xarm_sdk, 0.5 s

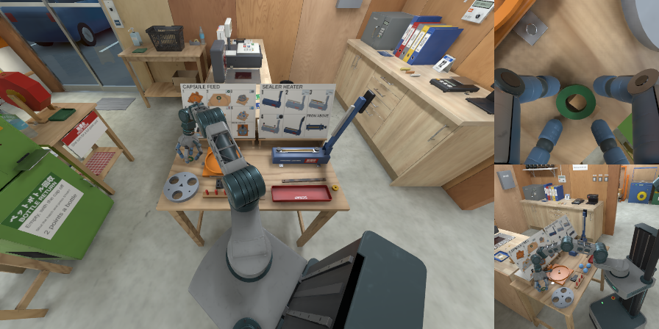R 668 -204 26, 3 28 -96, 78 59 20, 58, tips 0 -39 157, 39 0 158, 0 39 158, -38 0 157. Base. Head -52 50. Camera -13 103 745, 40 -50 -77, -78 -62 0
arm.set_servo_cartesian([668.0, -204.4, 25.8, 168.3, -11.4, 129.6])
arm.set_gripper_position(309)
arm.move_thumb(0.0, -38.6, 157.2)
arm.move_index(38.5, 0.0, 157.8)
arm.move_middle(0.0, 38.7, 157.8)
arm.move_ring(-37.8, 0.0, 157.4)
base.move(0.0, 0.0, 0.0)
head.move(-51.7, 50.1)

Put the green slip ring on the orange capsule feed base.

arm.set_servo_cartesian([667.8, -204.8, 25.4, 168.3, -11.6, 129.5])
arm.set_gripper_position(240)
arm.move_thumb(0.0, -31.7, 157.5)
arm.move_index(30.6, 0.0, 157.8)
arm.move_middle(0.0, 30.4, 157.4)
arm.move_ring(-31.2, 0.0, 157.4)
head.move(-51.5, 50.0)
